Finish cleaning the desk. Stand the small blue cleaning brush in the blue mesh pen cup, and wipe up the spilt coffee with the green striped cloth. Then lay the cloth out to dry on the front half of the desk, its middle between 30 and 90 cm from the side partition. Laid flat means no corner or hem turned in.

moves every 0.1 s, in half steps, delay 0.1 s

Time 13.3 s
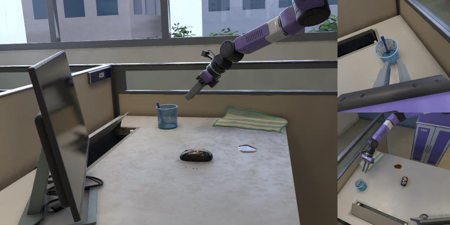C513 R525580624439572532546500589021e618494546

R606510472487500476500e542476479
R606512472487502476500e539496467
R606510472487502476500e535498468
R608510473487500476500e530498470
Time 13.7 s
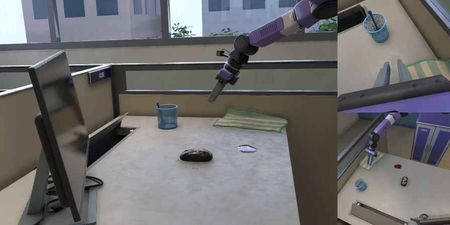C513 R548583618453585525547500588021e628489541

R608510473487500478500e527496473
R606510470485502477500e524500475
R606508470485502476500e521500476
R606508472487502476500e519492482
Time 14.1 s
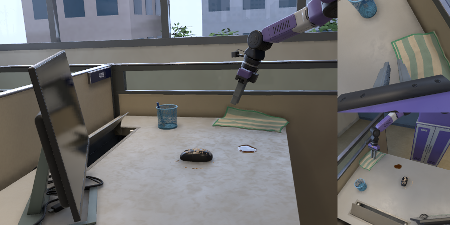C513 R572586613469593517548500588021e634489535

R608508473487502476500e515498482
R608510471485502477500e512498485
R606510470485502477500e510494489
R603510474487500476500e509500488
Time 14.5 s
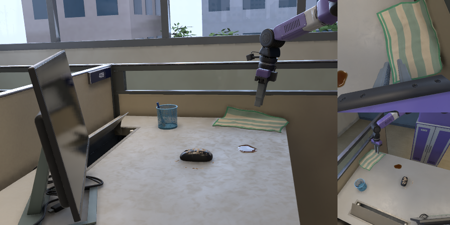C513 R596588607485599508549500587021e638488530

R592524476489500479500e501512492
R576542479491502484500
R545548487493502489500
R517542493
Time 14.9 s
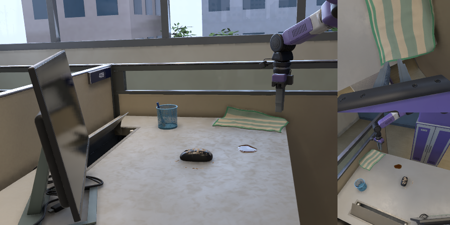C513 R614595603499600501550500587021e639490529

R503524497
hold
hold
hold
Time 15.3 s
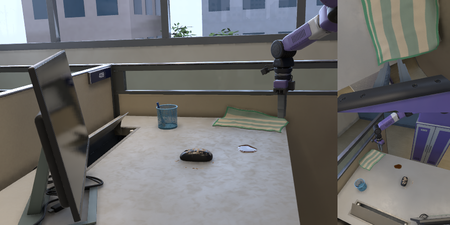C513 R615600602500600500550500586021e637493529

hold
hold
R498512499500500500540
R497528501500500500540
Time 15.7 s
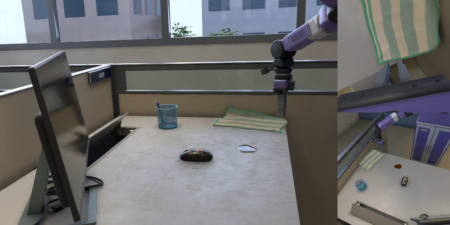C513 R615600603500600500550500586021e637493529

R497536501500500500540
R501536503500500500540
R499532502
R498524499
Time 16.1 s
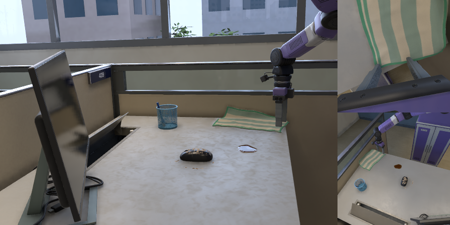C513 R615608603500600499550501586070e633497531

R501518498
R500514500
R500506500
hold
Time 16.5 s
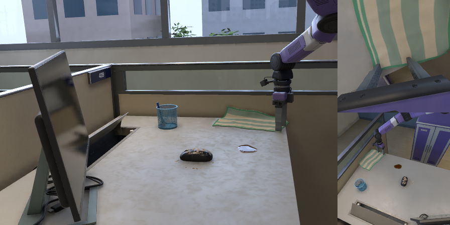C513 R615612603500600500550500586070e630500532

hold
R486502491500508500500
R473502482500518500500
R457502472500526500500
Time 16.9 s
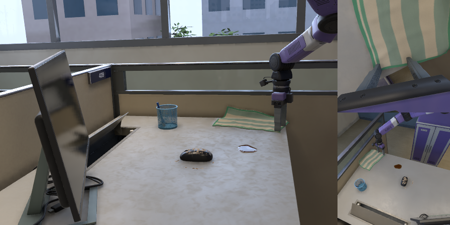C513 R613612602500600500554500584070e630500531

R449502465500532500500
R446502461500536500500
R444502461500538500500
R443502462499540502500
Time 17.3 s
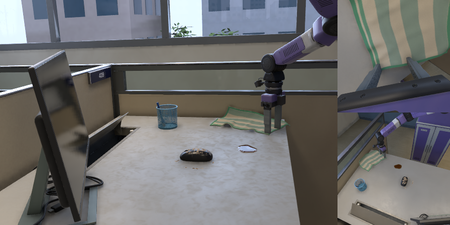C513 R603612595500600500573499569070e632502527

R443502464499540502500
R445502463500538500500
R445502463498538499500
R446502461498538499500
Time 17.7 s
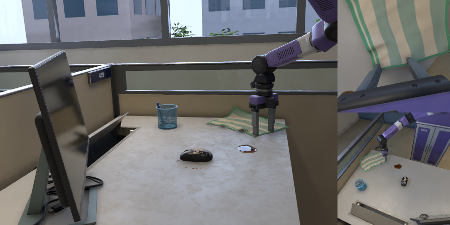C513 R592612588500600501589500545070e633506523

R445502459500538500500
R447502453500538500500
R448502449500538500500
R451502446499534502500e490528469
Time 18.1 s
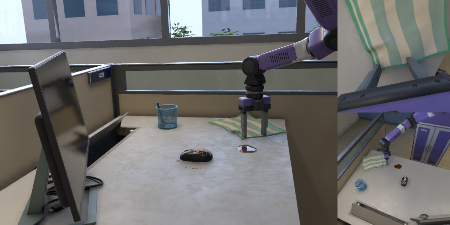C513 R581612579500600501598500518070e631512518

R455502443499530502500
R460502439498526499500
R464502436498524499500
R468502435500520500500
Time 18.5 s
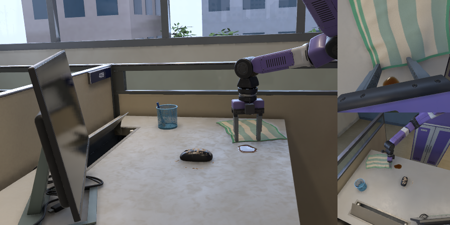C513 R572612567500600500600500497070e629518510

R471502432500516500500
R474502431498512499500e503514463
R476502432497510501500e504510465
R477502430497510501500e503508463
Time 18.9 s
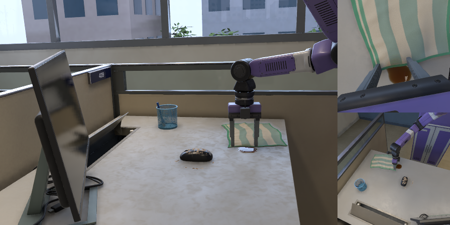C513 R566612553500600501599500486070e629522501

R477502430498510499500e500508464
R476502432498508499500e500508466
R476502432500508500500e501508467
R477502430500508500500
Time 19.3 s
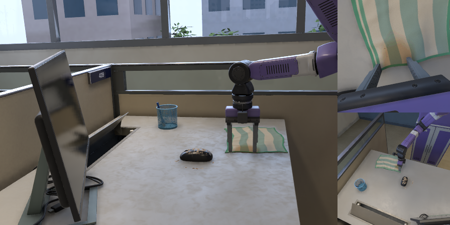C513 R561612539500600501598500479070e630524493

R477502428497506501500
R477502430495506502500
R475502429493506502500
R475502427489506502500e497504484
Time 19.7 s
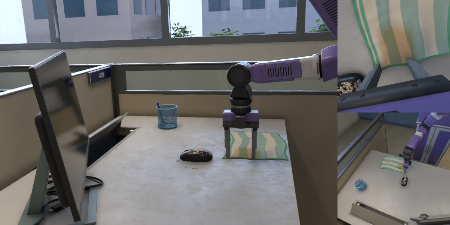C513 R557612525500600500597500475070e631525486

R476500425483504505500
R476500425481504506500
R473500427483504507500
R475500427483504505500
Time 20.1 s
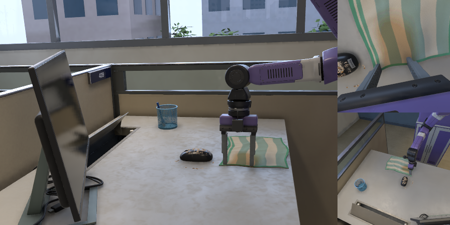C513 R552612510497599490596500471070e630526482

R476500425482504504500e498502489
R476500425481504506500e499502491
R476500425483504507500e498502487
R477500428483502507500
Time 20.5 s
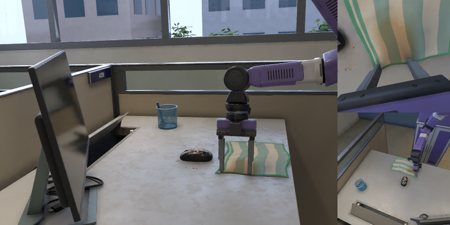C513 R547612494493597478595500469070e629527479

R477500428483502507500
R479500435483502505500
R481500442486502503500
R484502450488502504500
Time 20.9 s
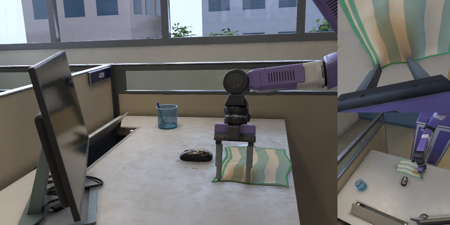C513 R543611481489594468595500468070e629527476

R486502457490502505500
R489502460490502503500e501500498
R490502462490502503500
R494502476
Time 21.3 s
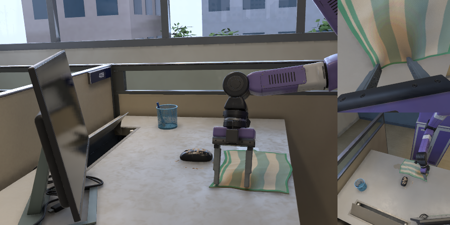C513 R540611472486591462594500467070e628528474

R498502489
hold
hold
R501480503
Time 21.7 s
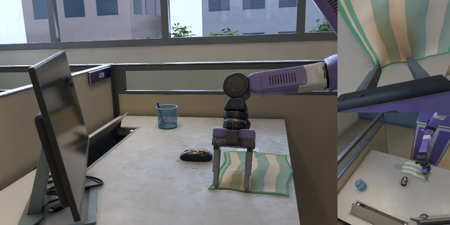C513 R539611470486591461594500466070e628528474

R506458513
R513446541
R522448570
R527454589e506494525
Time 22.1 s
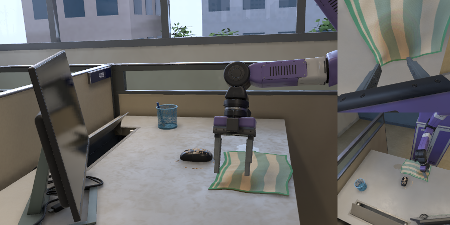C513 R541602476485591461594500466070e630527474

R529458596e501498532
R529460596e497502531
R529462596e495504532
R531462592e496500541
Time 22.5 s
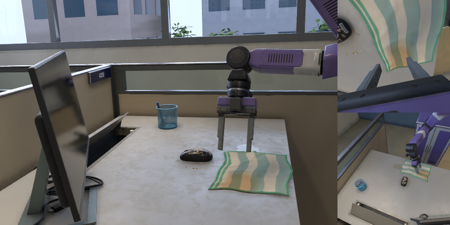C513 R547593497485591460594500466070e630526480

R527466584e508484560
R519474564e513480558
R514482543e512480545
R505490521e508486524
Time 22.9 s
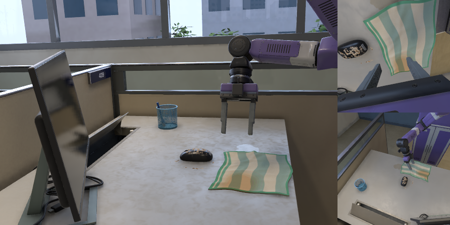C513 R552587514486590460594500466070e631524491

hold
hold
hold
hold
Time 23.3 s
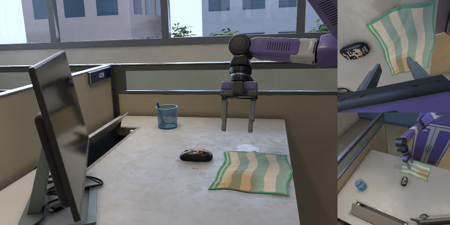C513 R552586515486591460594500466070e632522494

hold
R500500500
hold
hold
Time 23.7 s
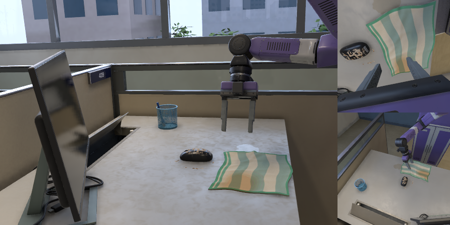C513 R552587515486591460594500466070e632522494

hold
hold
hold
hold
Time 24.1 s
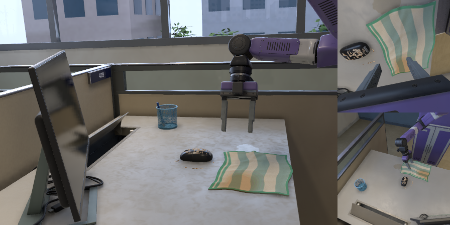C513 R552587515486591460594500466070e632522494

hold
hold
hold
hold
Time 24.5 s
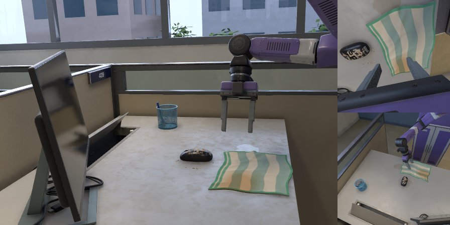C513 R552587515486591460594500466070e632522494

hold
hold
hold
hold
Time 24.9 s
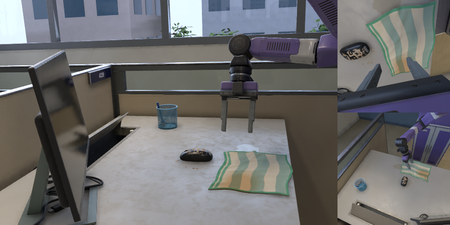C513 R552587515486591460594500466070e632522494

hold
hold
hold
hold
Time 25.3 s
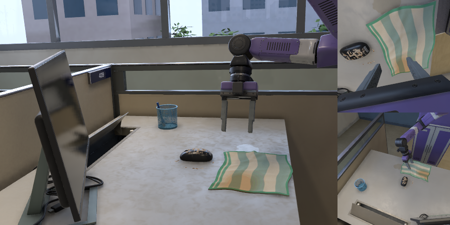C513 R552587515486591460594500466070e632522494

done
